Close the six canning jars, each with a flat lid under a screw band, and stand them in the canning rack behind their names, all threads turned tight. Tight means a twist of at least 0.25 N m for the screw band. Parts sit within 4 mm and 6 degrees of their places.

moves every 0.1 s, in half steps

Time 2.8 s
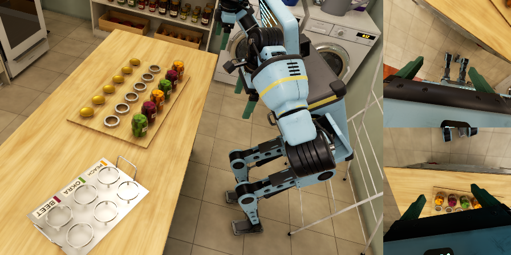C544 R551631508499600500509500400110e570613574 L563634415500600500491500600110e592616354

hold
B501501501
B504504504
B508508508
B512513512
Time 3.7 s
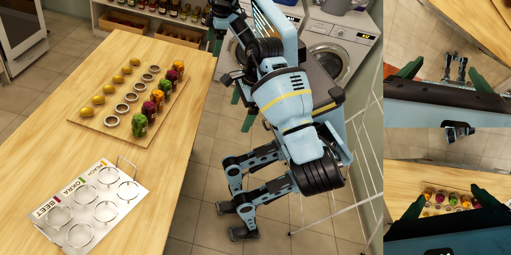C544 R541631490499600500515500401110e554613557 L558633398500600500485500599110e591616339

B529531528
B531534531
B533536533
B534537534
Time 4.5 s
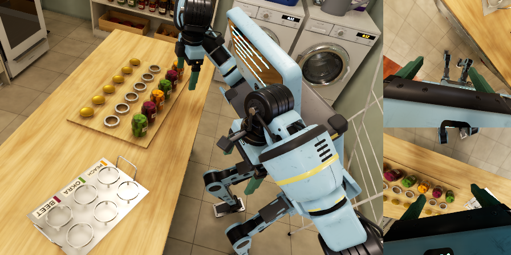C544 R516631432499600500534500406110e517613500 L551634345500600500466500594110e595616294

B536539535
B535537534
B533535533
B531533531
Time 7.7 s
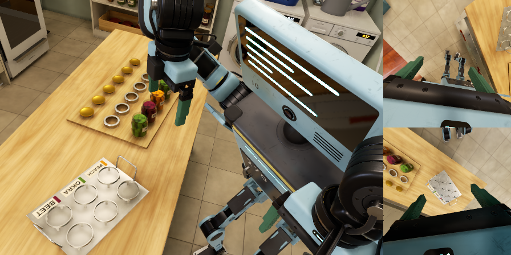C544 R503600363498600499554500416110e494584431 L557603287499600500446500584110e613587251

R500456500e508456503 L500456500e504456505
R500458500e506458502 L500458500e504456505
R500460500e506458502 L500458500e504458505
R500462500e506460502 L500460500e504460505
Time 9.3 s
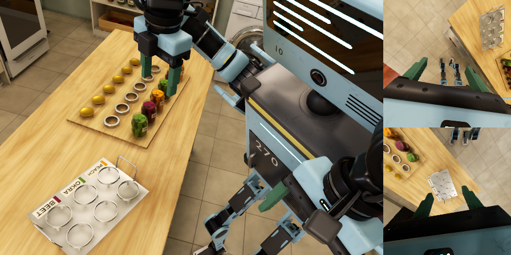C544 R496592370500600500576500435069e493574439 L549597293477597501460489591092e617576249

R435580575500440500500e487564580 L438576571500532550500
R434582576500440500500e496562584 L435576575500532550500
R437584576500438500500e501566578 L437576576501532549500
R435584575500438500500e506568574 L439576577501532549500
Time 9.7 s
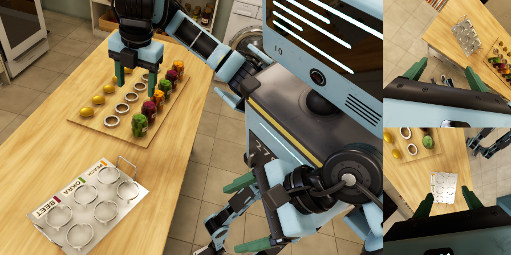C544 R484608384500600500595500470069e491589456 L537611306449585508484481597092e614585245

R435584575500440500500 L439576577501532549500
R438580571499442502500 L435570575501532549500
R440580568499444502500 L434568574502530547500
R444576566500444500500 L442566572502528547500
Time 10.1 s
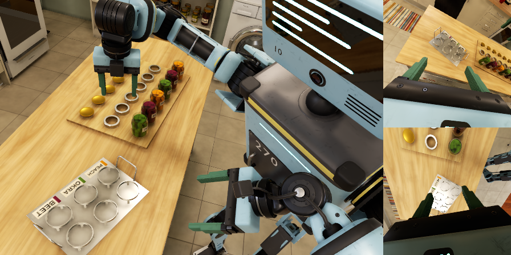C544 R468628402500600500598500518069e494602470 L522629324424560525517481597092e603599243

R444574566500446500500 L453568570500528546500
R444576566499446502500 L462564568500528546500
R439580570499442502500 L465558566502530547500e476628515
R437584573499440502500 L472546553500528543500e493614517
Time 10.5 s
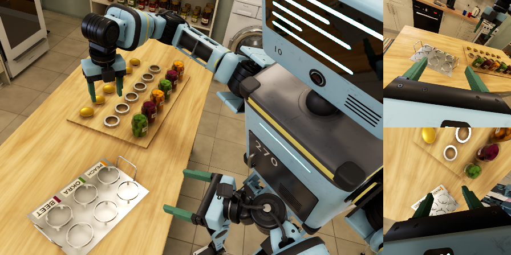C544 R455645416500600500583500556069e499610478 L513642339416532543542491590092e593625246

R435586572499438502500 L481532535500522536500e504588515
R437586573499438502500 L489518519500514524500
R437586573500440500500
R440580568499440502500
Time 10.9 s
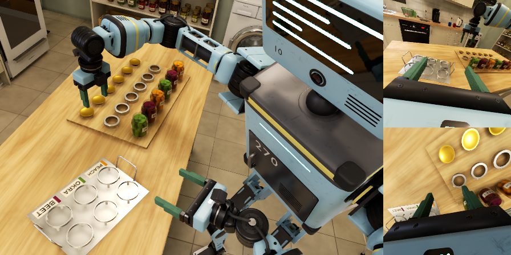C544 R443662430501600500554500584069e501615481 L510647344417517552553500585092e594637248

R445574560499438502500
R455564549499438502500
R463550538501440503500
R474536524501446503500 L500500500
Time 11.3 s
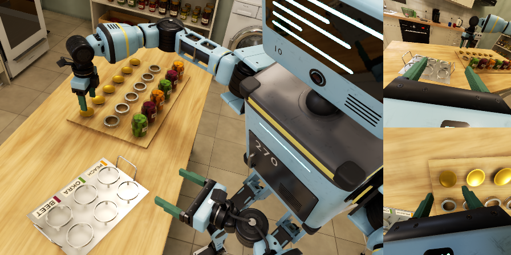C544 R431678443501600500507500600069e500618480 L510647344417517552553500585092e594637248

R487524513499458502500
R495514504499474502500
R497506501499488502500
hold
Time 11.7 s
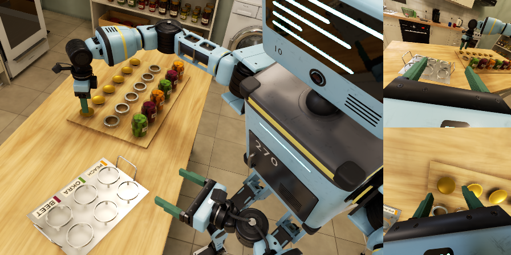C544 R430682445500600500485500599069e499619479 L510647344416517552553500585092e594637248

hold
hold
hold
R499514497
R498528496
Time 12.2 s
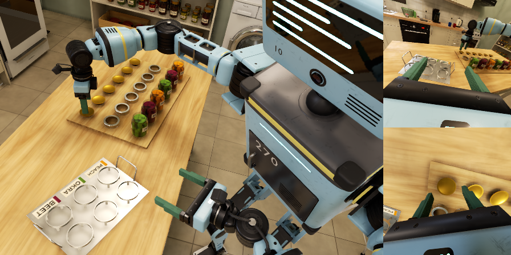C544 R429683445500600500485500599069e499619479 L510647344416517552553500585092e594637248

R497536498501500498500
R497534498e492500490
R498526499
R500514500
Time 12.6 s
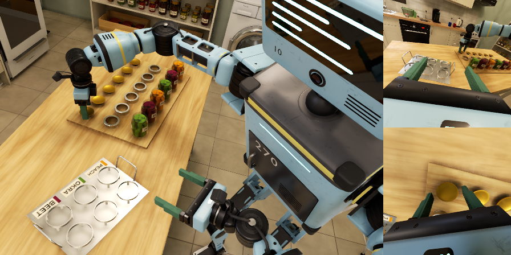C544 R429690444500600500485500599069e498619477 L510647344416517552553500585092e594637248

hold
hold
R500500500500500500480
hold
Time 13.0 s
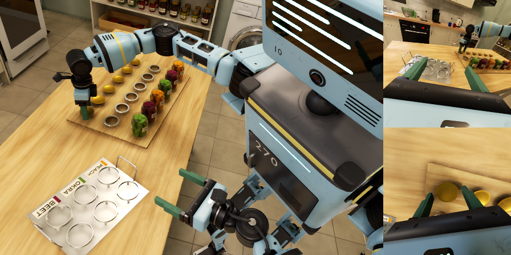C544 R429691444500600500485500599061e498620477 L510647344417517552553500585092e594637248

hold
hold
R500498500
R500486500500496500500
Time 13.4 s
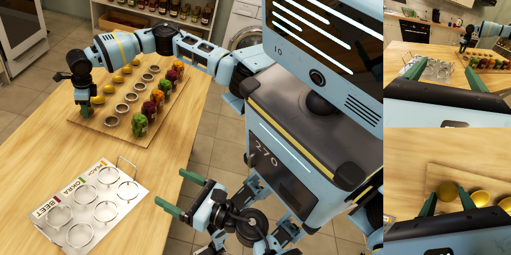C544 R429690444501600500484500599052e498620477 L510647344417517552553500585092e594637248

R507470497500490500500
R533456493500482500500
R561448488500478500500
R583446484500476500500
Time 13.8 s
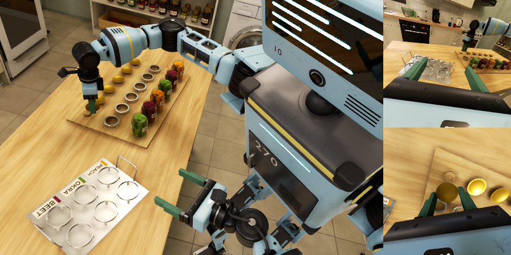C544 R438680443500600500471500596052e502618483 L510647344417517552553500585092e594637248

R594450481498476499500
R600458480498476499500
R603462480498476499500
R605464479499476497500
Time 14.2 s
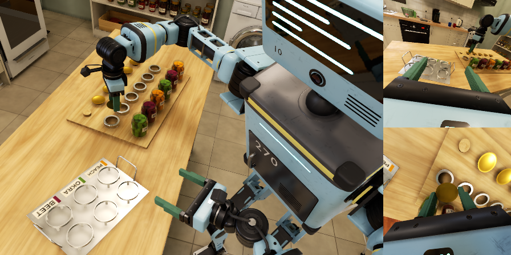C544 R459671439499600500454500589052e514617493 L510647344417517552553500585092e594637248

R605468479499476497500
R601474479499476497500
R593480480499476497500
R578488485499476497500
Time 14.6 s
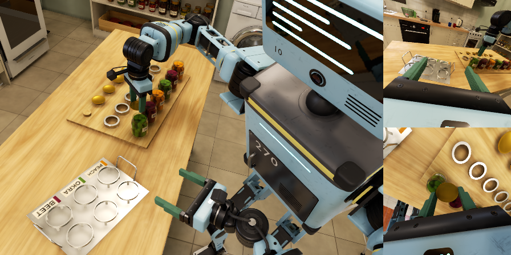C544 R478666435500600500441500581052e523617499 L510647344417517552553500585092e594637248

R559496487498478499500e520510513
R539504492499482497500
R521508495501486498500
R508508498
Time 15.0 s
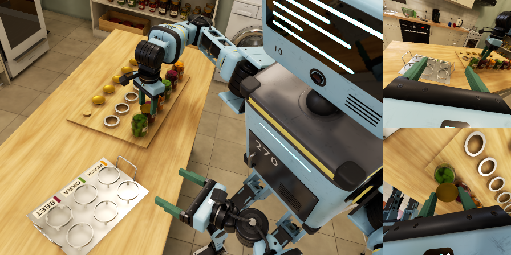C544 R487667433500600501430500571052e526619500 L510647344416517552553500585092e594637248

R503502499
R502500501498500499500
hold
hold
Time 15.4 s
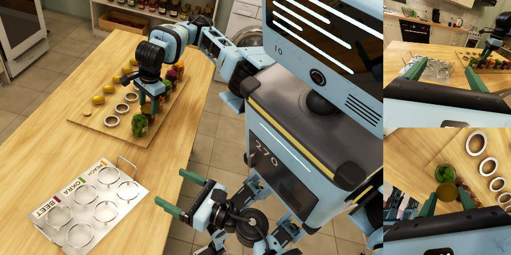C544 R487667434501600500430500571052e527619500 L510647344416517552553500585092e594637248

hold
hold
R493502493
R483504486
R475508481
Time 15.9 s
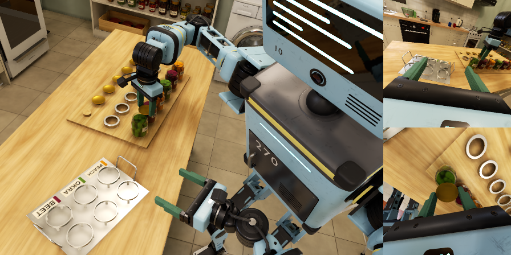C544 R486667432501600500430500571052e524618499 L510647344416517552553500585092e594637248

R472512477
R481512482
R488512492
R497512498
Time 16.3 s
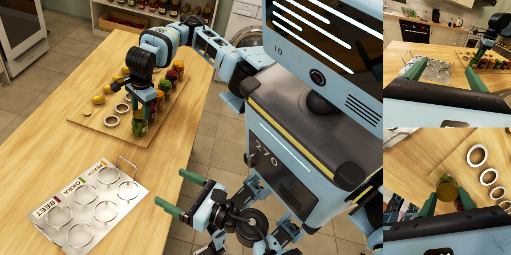C544 R481670428501600500430501571052e519618496 L510647344416517552553500585092e594637248

R500512500
R500508500
R500506500502500501504
hold
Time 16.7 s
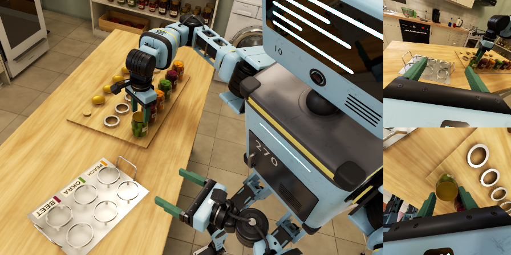C544 R481672428500600500430500571056e519618496 L510647344417517552553500585092e594637248

R500498500
R497486501499502502500
R492476502499508502500
R467476509500512500500
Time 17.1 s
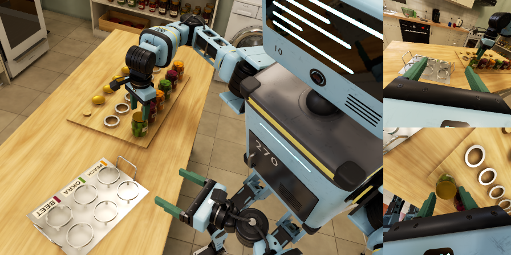C544 R480669429500600500432500574056e519617496 L510647344416517552553500585092e594637248

R437482518500514500517
R416502525500516500500
R406526529500518500500
R416550525500518500500
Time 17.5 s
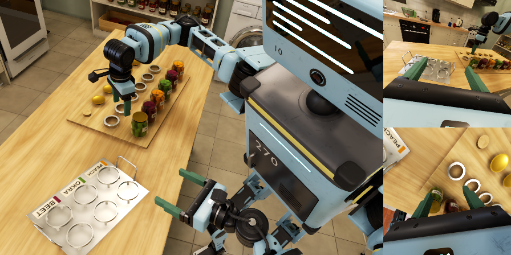C544 R462671434500600500442500582073e514617493 L510647344416517552553500585092e594637248

R433564520500516500500
R458566513502516501500
R478558507502516501500
R492542504501514503500
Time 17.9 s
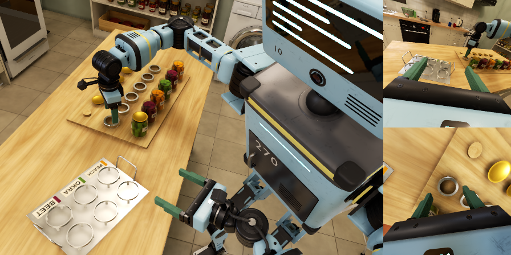C544 R454684436501600500452500588073e510618490 L510647344416517552553500585092e594637248

R499526502499510502500
hold
R501504498
hold
hold
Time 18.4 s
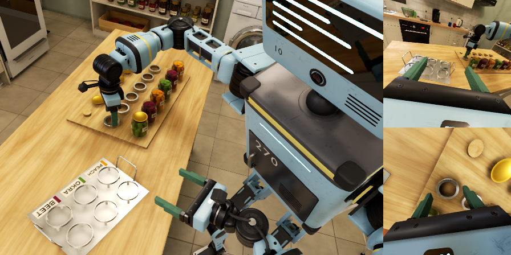C544 R454686436500600500455500589073e510618490 L510647344416517552553500585092e594637248

hold
R499510502
R499522502
R500528500
R500526500502500501500
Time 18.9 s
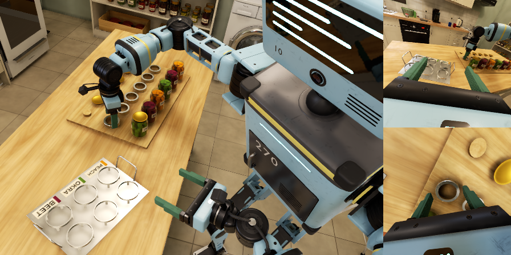C544 R454690436500600500455501589073e509619489 L510647344416517552553500585092e594637248

R500518500
R500510500
R500506500
hold
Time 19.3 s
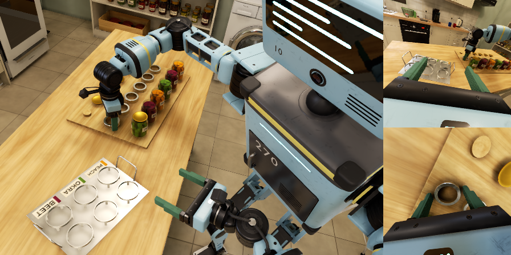C544 R454693436500600500455500589073e509619489 L510647344416517552553500585092e594637248

hold
R500500500500500500476
hold
hold
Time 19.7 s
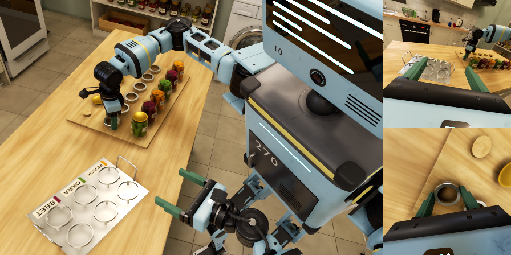C544 R454693436500600500455500589059e509619489 L510647344416517552553500585092e594637248

hold
R500498500
R500488500500498500500
R500472500500494500500
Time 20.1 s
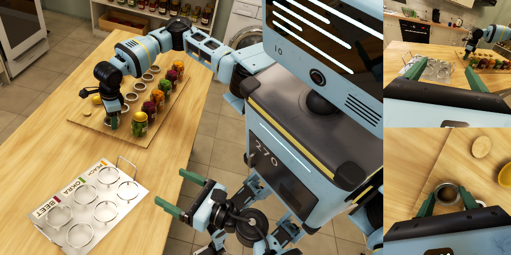C544 R454693436500600500455500589059e509619489 L510647344416517552553500585092e594637248

R503450499500490500500
R508428498498488499500
R522416496498486499500
R537416491501486498500
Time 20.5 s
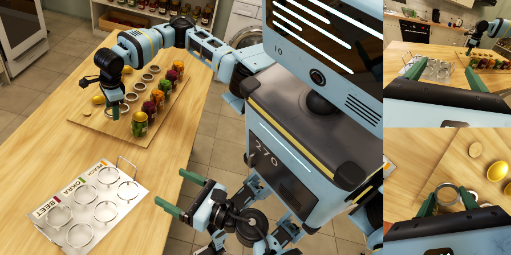C544 R456678436500600499447500585059e512617491 L510647344417517552553500585092e594637248

R559430487501486498500
R577450482500486500500
R582476483500486500500e530504520
R576492484499486497500e525508517
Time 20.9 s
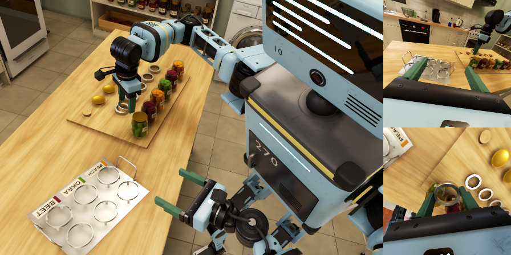C544 R471667433499600500438499579059e518617495 L510647344417517552553500585092e594637248

R565502486499486497500e520508513 Le498502499
R551504489500486500500
R534504492500490500500
R519502496499492497500
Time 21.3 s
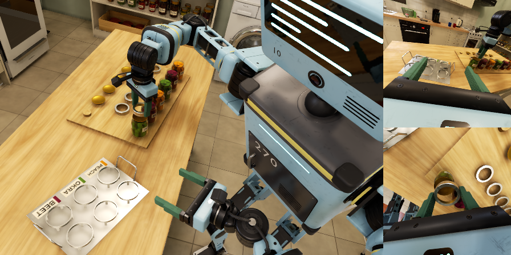C544 R482667431499600500431499572059e521618498 L510647344416517552553500585092e594638248

R508500498
hold
hold
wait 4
R494504494
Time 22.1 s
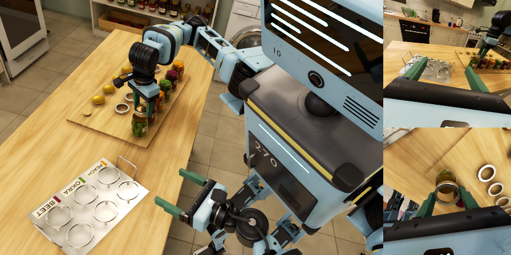C544 R483667430500600500430500571059e522618498 L510647344417517552553500585092e594638248

R491508489
R491510489
R493514493
R497516498
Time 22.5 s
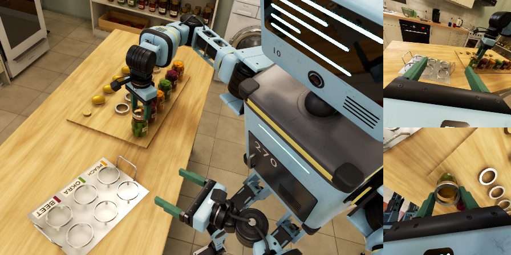C544 R481669428501600500430500571059e519618496 L510647344416517552553500585092e594638248

R500516500
R500516500499500502500
R500516500
R500510500
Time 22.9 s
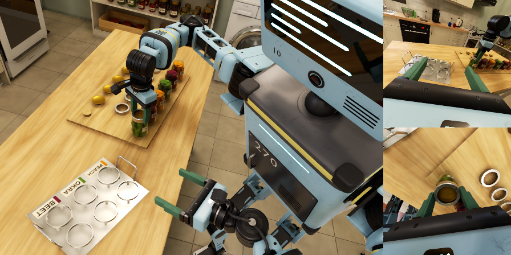C544 R481673428500600500430500571059e519618496 L510647344417517552553500585092e594638248

hold
hold
R500504500
R500508500500506500500
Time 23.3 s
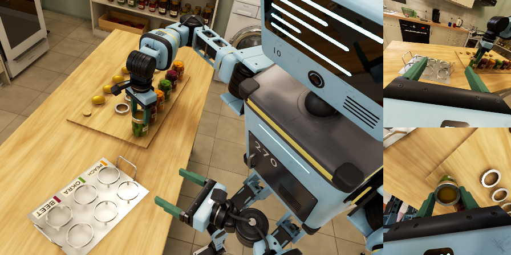C544 R481673428500600500430500571059e519618496 L510647344417517552553500585092e594638248

R500510500500532500500
R500512500501562498500
R500512500501586498500
R500512500501602498500
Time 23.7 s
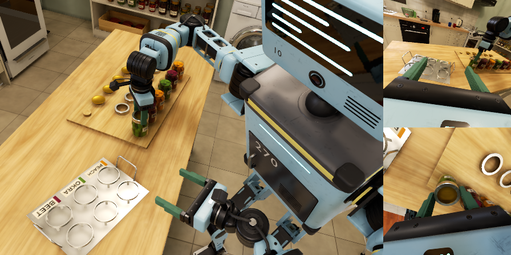C544 R481674428499600500455500589059e519617496 L510647344416517552553500585092e594638248

R500512500501608498500
R500512500501610498500
R500512500501610498500
R500512500500610500500
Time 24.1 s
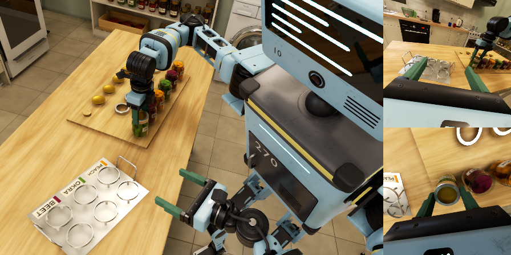C544 R481674428500600500541500591059e519617496 L510647344416517552553500585092e594638248

R500512500500610500500e500508500 Le502500501
R500512500501610498500
R500512500501610498500
R500512500503610499500
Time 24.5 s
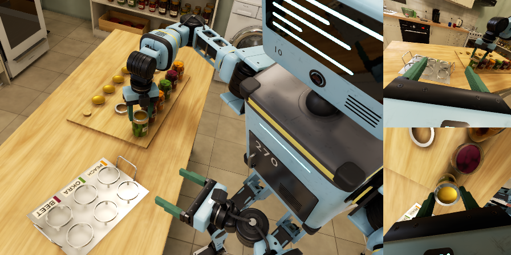C544 R481674428499600500594501534059e520618497 L510647344416517552553500585092e594638248

R500512500501610498500
R500512500501610498500
R500512500501610498500
R498512499501610498500
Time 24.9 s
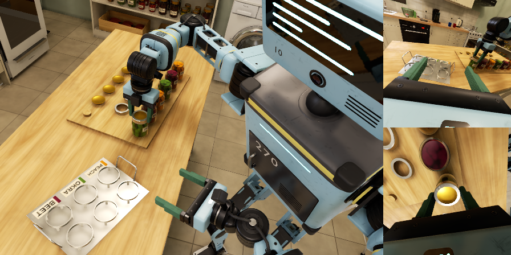C544 R481674428499600500589501455059e520617497 L510647344416517552553500585092e594638248

R498512499501610498500
R498512499501610498500e498506499 Le502500501
R498512499501610498500e500508500
R498512499500610500500
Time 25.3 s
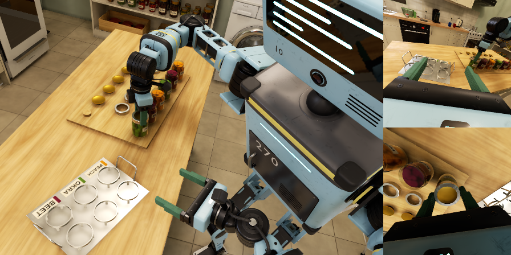C544 R482674428500600500539500408059e519618496 L510647344416517552553500585092e594638248

R500512500502610501500
R498512499503610499500
R497512501501610498500
R499512502500608500500
